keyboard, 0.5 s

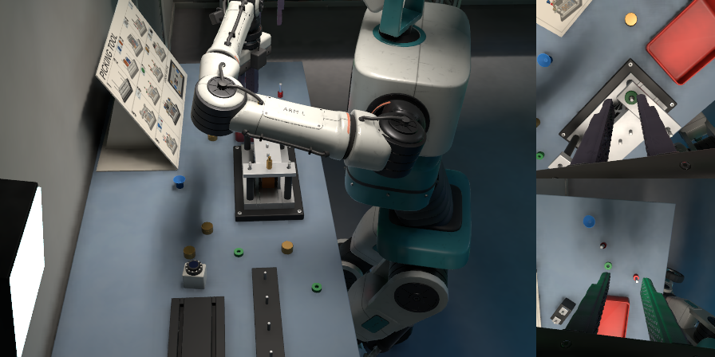R 14 775 1536, 0 100 0, 100 0 -2, 42. L -38 823 1194, 0 100 0, 57 0 82, 32. Base. Camera 981, 1 65 76, 100 -2 0

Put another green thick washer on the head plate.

R> a27 f106 s21 L> a27 r41 s93 q12
